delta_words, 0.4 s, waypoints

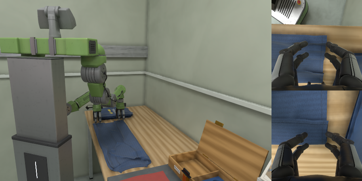R -127 600 1545, 0 100 0, -34 0 94, 48, tips 19 -32 147, 18 32 147, -18 33 147, -18 -32 147. L -315 600 1474, 0 100 0, -35 0 94, 49, tips 19 32 147, 18 -33 147, -18 -32 147, -18 32 147. Base. Camera 650, 0 22 98, 100 -2 0

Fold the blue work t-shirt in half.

R left 1 down 23 near 2 tipaway 0 close 1t500500500i500500500m500501500r500500500 L right 1 down 23 near 2 tipaway 0 close 1t500500500i500501500m500500500r500500500 B500500500
